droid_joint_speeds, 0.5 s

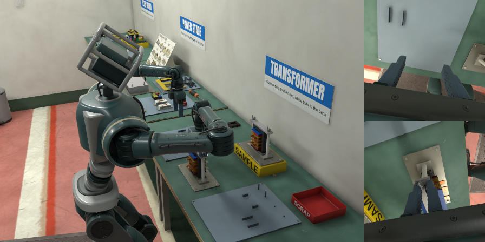R joints 94 30 -93 113 -87 88 -3, 385 -71 957, 0 0 -100, -100 6 0, 11. L joints 103 66 -96 114 -83 93 47, 407 296 997, 0 0 -100, 0 -100 0, 67. Torso joints 380. Base. Camera -149 -1358 1776, 29 85 -43, 94 -34 -4

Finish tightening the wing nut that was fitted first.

[0.03, 0.01, -0.03, 0.00, 0.02, -0.04, 1.67, 1.00, 0.00, 0.00, 0.00, 0.00, 0.00, 0.00, 0.00, 0.39, -0.001, 0.000, 0.000, 0.000]
